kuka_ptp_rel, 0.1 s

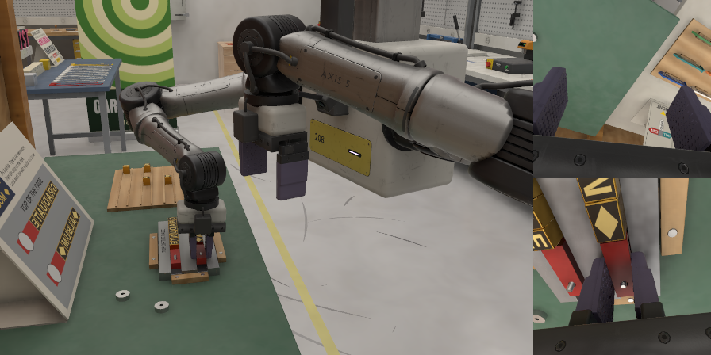R joints 81 32 -105 128 69 -81 26, 360 -92 37, 6 -2 -100, -96 29 -6, 20. L joints 106 59 -82 127 110 -102 71, 381 251 309, 0 0 -100, 0 100 0, 94. Torso joints 329. Base. Camera 706 846 551, -44 -83 -34, -88 47 0

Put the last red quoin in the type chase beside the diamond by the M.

R: PTP_REL {A1 -0.14, A2 0.29, A3 0.06, A4 -0.30, A5 0.38, A6 0.42, A7 -0.66}
R: GRIP(9.8)
